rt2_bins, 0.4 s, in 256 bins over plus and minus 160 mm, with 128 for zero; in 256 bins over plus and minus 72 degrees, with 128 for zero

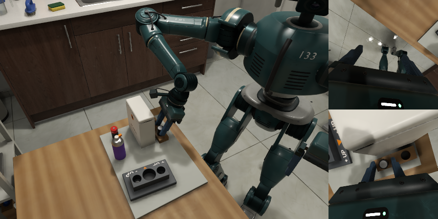R 403 -250 62, 36 -20 -91, -47 -88 1, 43. L 425 231 249, 0 0 -100, 0 -100 0, 110. Base. Camera 834 153 705, -54 -49 -68, -67 74 1

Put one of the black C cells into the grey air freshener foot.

0 128 128 123 128 128 128 170 128 128 128 128 128 128 0 128 128 128
